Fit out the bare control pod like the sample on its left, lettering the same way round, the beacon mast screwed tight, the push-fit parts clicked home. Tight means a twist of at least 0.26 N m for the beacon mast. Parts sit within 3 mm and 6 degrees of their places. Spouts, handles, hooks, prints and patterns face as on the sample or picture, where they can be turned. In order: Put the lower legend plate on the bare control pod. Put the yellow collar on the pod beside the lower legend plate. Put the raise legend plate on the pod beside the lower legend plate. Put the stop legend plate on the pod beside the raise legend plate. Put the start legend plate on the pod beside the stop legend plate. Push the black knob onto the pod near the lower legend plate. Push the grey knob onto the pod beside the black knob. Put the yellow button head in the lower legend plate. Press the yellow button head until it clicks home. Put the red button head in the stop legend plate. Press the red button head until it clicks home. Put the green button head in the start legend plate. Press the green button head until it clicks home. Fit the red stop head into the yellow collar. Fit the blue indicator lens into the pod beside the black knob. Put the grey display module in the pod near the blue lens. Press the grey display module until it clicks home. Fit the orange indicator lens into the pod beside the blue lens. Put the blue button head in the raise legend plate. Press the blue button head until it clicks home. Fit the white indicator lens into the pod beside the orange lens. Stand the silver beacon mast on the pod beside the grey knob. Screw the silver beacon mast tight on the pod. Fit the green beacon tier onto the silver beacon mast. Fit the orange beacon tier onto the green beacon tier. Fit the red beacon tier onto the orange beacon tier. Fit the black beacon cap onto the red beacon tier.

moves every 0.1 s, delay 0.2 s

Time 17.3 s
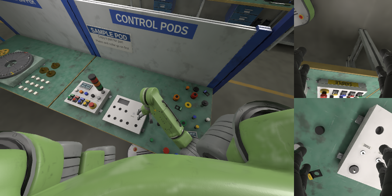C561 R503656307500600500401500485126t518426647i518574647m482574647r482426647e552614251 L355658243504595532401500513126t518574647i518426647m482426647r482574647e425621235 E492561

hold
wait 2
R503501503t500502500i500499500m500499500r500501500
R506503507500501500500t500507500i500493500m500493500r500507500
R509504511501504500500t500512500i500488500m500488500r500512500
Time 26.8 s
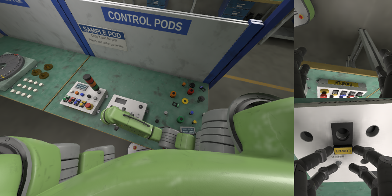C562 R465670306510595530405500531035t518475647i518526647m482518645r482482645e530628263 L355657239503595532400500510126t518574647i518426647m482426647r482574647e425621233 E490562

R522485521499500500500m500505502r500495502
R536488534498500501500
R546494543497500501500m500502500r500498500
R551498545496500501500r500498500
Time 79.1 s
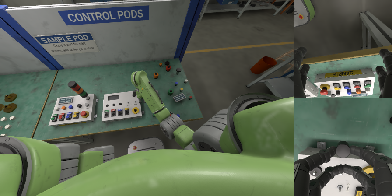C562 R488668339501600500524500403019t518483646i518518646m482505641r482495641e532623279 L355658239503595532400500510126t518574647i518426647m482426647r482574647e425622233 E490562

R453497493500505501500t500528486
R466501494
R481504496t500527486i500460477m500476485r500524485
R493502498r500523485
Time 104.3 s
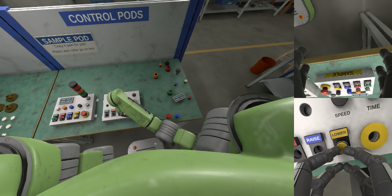C562 R463670312500600502600500497003t518489646i518508644m482507647r482493647e526621271 L355659239503594533400500510126t518574647i518426647m482426647r482574647e424623234 E490562

R510493506t500479502i500527503m500516500r500485500
R523489512t500486501i500528503
R540490520499501500500t500497500i500506500
R553495526500503500500t500503500i500496500
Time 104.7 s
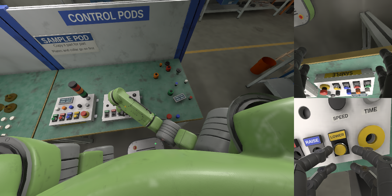C562 R466669312501600501600499497040t519472647i518528647m482524646r482477646e529621269 L355659239503595532400500510126t518574647i518426647m482426647r482574647e426622233 E490562

R559499529500505500500r500499500
R561501530500505500500t500502500i500495500
R562502529500506499500
R563502527500506499500
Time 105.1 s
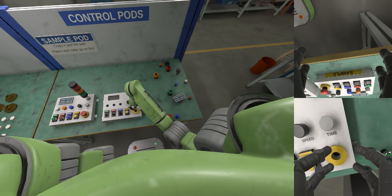C562 R486667323499600500600501492040t519473647i518528647m482527647r482474647e537620268 L355659239503595532400500510126t518574647i518426647m482426647r482574647e425623233 E490562

R564502524501506499500
R566502522501506499500
R566502520501506499500
R567502519500506499500
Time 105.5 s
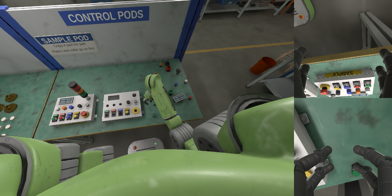C562 R512668334499600500599501483038t519473647i518527647m482527647r482474647e544620266 L355659239503595532400500510126t518574647i518426647m482426647r482574647e425623233 E490562

R567502517500506499500
R568502515500506499500
R568502513501506499500
R568501511501506498500
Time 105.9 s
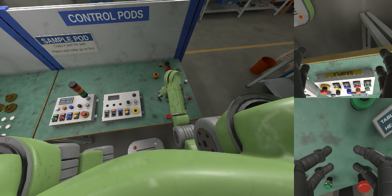C562 R539669342499600499597501475037t519473647i518527647m482527647r482474647e547619266 L355659239503595532400500510126t518574647i518426647m482426647r482574647e425623233 E490562

R569501509500506498500
R569502506500505499500
R568504505501504499500
R564505504501503499500
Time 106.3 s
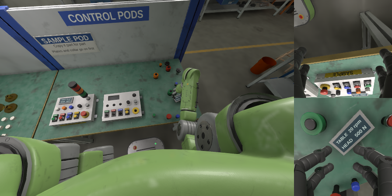C562 R567669346499600500594500467037t519473647i518527647m482527647r482474647e551618271 L355659239503595532400500510126t518574647i518426647m482426647r482574647e425623233 E490562

R550508503500502499500
R534510501
R517508500
hold
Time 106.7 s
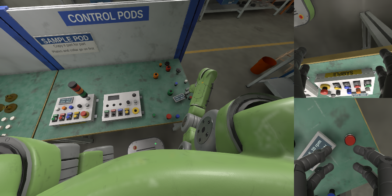C562 R590672348499600500593501463037t519473647i518527647m482527647r482474647e557617278 L355659239503595532400500510126t518574647i518426647m482426647r482574647e424623233 E490562

hold
hold
hold
hold
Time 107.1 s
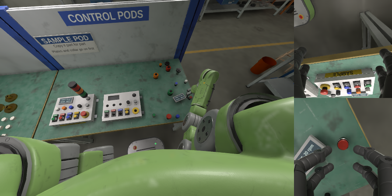C562 R592673348500600500593500463037t519473647i518527647m482527647r482474647e559618279 L355659239503595532400500510126t518574647i518426647m482426647r482574647e425623233 E490562

R500500500
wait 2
R500500499
hold
R500501499
R501508499
R501516499
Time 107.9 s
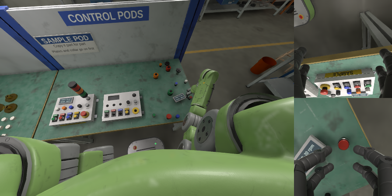C562 R592674348500600500593500463037t519473647i518527647m482527647r482474647e559618279 L355659239503595532400500510126t518574647i518426647m482426647r482574647e425623233 E490562

R502520499500501500500
R502518499
R501511499
hold
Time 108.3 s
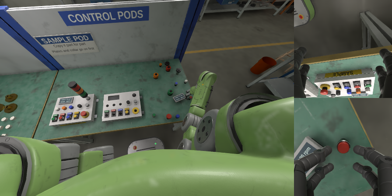C562 R592679348500600500593500463037t519473647i518527647m482527647r482474647e559620279 L355659239503595532400500510126t518574647i518426647m482426647r482574647e425623233 E490562

hold
hold
Rt500506500i500494500m500494500r500506500
Rt500512500i500489500m500489500r500511500
Rt500511500i500489500m500488500r500511500
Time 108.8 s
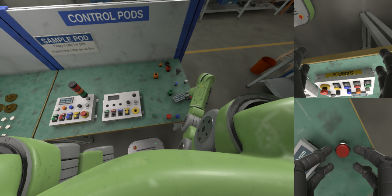C562 R593682348500600500593500462037t519473647i518527647m482527647r482474647e559621279 L355659239503595532400500510126t518574647i518426647m482426647r482574647e425623233 E490562

Rt500508497i500487496m500488496r500512496
Rt500519491i500471486m500474487r500526487
Rt500528483i500458474m500466477r500535477
R498493499t500527485i500461477m500475484r500525484
